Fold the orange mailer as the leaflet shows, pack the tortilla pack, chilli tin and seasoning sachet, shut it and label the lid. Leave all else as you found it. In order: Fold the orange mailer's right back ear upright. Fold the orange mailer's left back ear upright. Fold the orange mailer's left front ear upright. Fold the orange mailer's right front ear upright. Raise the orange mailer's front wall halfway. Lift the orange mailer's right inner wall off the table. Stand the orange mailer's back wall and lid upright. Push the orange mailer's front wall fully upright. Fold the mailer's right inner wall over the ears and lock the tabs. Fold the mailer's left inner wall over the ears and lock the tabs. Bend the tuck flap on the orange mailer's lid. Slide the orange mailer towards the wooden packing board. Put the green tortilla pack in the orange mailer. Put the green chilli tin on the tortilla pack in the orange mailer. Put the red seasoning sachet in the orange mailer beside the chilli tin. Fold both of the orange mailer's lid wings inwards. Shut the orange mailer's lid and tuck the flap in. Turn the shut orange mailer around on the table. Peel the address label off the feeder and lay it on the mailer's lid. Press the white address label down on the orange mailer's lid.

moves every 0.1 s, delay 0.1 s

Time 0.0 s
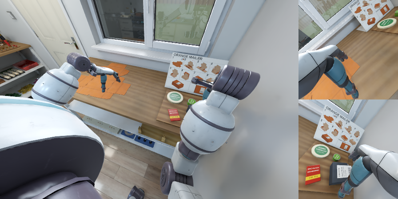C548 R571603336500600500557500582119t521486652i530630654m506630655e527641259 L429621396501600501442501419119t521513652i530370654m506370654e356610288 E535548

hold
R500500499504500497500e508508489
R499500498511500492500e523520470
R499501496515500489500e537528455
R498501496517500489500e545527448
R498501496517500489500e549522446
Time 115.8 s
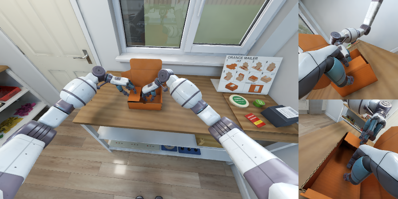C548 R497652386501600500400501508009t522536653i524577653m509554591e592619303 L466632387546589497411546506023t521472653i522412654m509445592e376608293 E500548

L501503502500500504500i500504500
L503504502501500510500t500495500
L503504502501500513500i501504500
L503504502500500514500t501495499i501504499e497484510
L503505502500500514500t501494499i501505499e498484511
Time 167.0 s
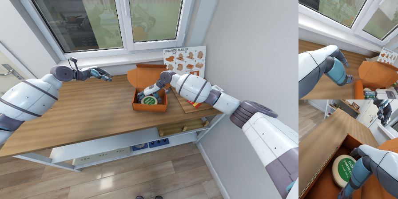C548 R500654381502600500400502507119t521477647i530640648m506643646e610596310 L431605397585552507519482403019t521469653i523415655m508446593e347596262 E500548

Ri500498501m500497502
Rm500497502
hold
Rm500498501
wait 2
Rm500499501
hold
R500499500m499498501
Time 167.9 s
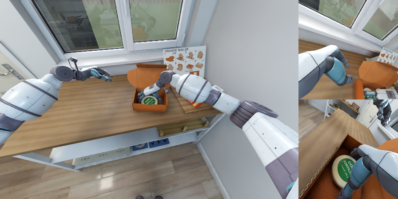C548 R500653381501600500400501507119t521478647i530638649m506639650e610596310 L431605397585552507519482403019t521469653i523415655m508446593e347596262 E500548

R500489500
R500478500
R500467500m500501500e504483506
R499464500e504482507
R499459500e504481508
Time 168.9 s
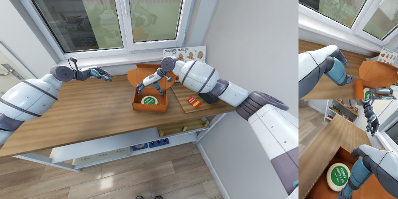C548 R500631381502600500400502507119t521478647i530638649m505639650e613585313 L431605397585552507519482403019t521469653i523415655m508446593e347596262 E500548

hold
hold
hold
R501499500
hold
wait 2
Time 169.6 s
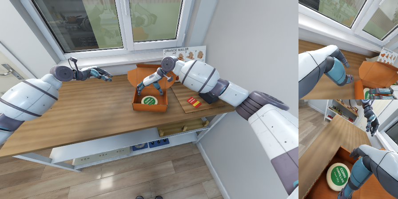C548 R500630381502600500400502507119t521478647i530638649m505639650e613585313 L431605397585552507519482403019t521469653i523415655m508446593e347596262 E500548

R519497498500508500500t500502501i500498501m501497501
R539493496500516500500t500506503i500495503m501494503
R553490495500521500500t500509505i500492505m500491504
R553490494500521501500t500510505i500490505m500490503e544489467
R551491495500520501500t500511503i500489503m500489501e542487467
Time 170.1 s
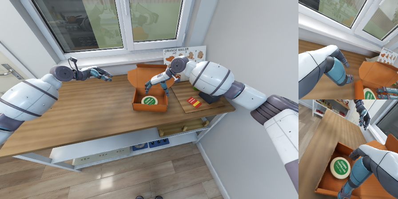C548 R518627379501600499405502532119t521486652i530631653m506630654e628583302 L431604397585552507519482403019t521469653i523415655m508446593e346596262 E500548

R549491497501520500500t500511502i500489502m500490501
R547493499500520499500i500491500m500490500
R546493501500520500500t500507500i500491499m500490500
R544495503500520500500t500508500i500491500m500495500
R541497506500521500500t500508500i500497500m500495500
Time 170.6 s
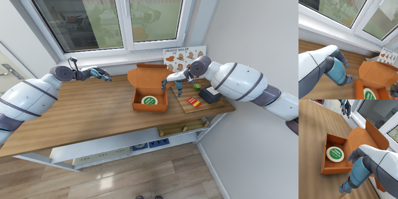C548 R542623379501600499422501563092t521500654i530613655m506614654e645577286 L431604397585552507519482403019t521469653i523415655m508446593e347596262 E500548

R537498509500521500500t500503500i500497500m500496500
R535500512500520500500t500499500i500501500m500499500e512492485
R533501516501520500500t500504500i500496500m500499500e509493489
R531501519501520499500t500500499i500499500
R530504520500521499500t500499500i500499500
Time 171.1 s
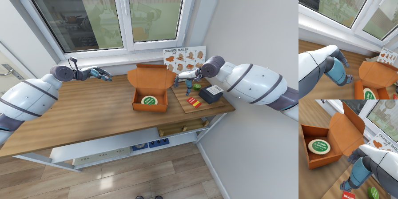C548 R561624387501600499453501588085t521505653i530609655m506611654e650574279 L431605397585552507519482403019t521469653i523415655m508446593e347596262 E500548

R528504522500520500500t500506500i500496500m500496500
R526504523501520500500t500501500i500501500m500499500
R526505524501520499500
R525505523501521499500
R526505523500521499500
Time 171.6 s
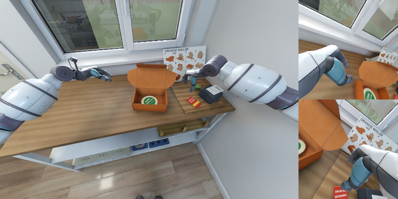C548 R574625397500600499484501599083t521506653i530610655m506610654e649576281 L431605397585552507519482403019t521469653i523415655m508446593e347596262 E500548

R526504523501520499500
R526504524501520499500e493502510
R526505524501520500500e492502511
R527506524500520500500
R528512526500520499500
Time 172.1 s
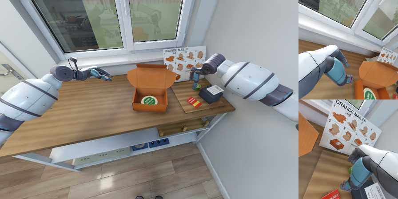C548 R587628409499600499520501598084t521506653i530610655m506610654e645577285 L431604397585552507519482403019t521469653i523415655m508446593e347596262 E500548

R531518528500520499500
R533525530501519499500
R533527529501517499500
R521520520501510499500
R509508508
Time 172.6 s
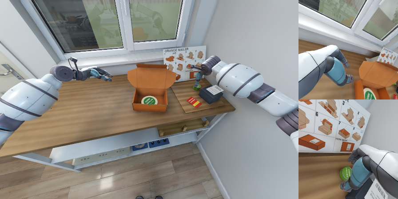C548 R603638422499600499548501588084t521506653i530610655m506610654e638583292 L431605397585552507519482403019t521469653i523415655m508446593e347596261 E500548

hold
R499500499500500499500
hold
hold
hold
